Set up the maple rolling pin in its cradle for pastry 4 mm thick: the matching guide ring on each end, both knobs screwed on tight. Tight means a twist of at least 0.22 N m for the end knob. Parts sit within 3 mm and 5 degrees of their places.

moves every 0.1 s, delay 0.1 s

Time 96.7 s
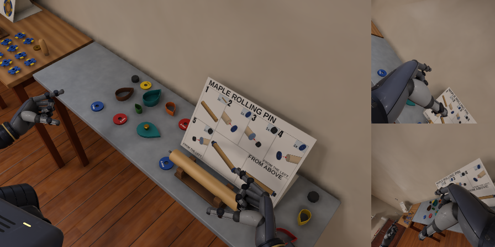C549 R526651339417508556556500583072t515488623i516605624m506544574r490540566l478539560e539716255 L407664411599496516516507402072t515512623i516395624m506456574r490460566l478461560e355729327

B556502543
B552502540
B542501533
B529501521
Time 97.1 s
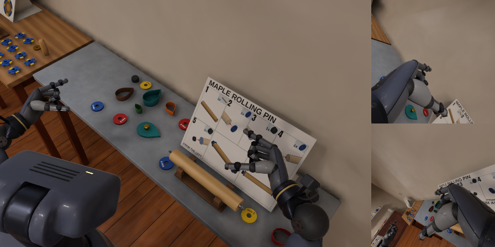C549 R535651367411508545545501589072t515488623i516605624m506544574r490540566l478539560e557716283 L408665424596497528528507404072t515512623i516395624m506456574r490460566l478461560e366729333

B513500510
R498497495 L498498496
hold
hold
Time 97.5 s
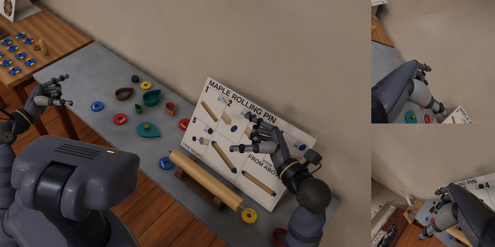C549 R536651373410508542542501591072t515488623i516605624m506544574r490540566l478539560e560716288 L408664426595496531531507405072t515512623i516395624m506456574r490460566l478461560e368729334

hold
hold
hold
hold
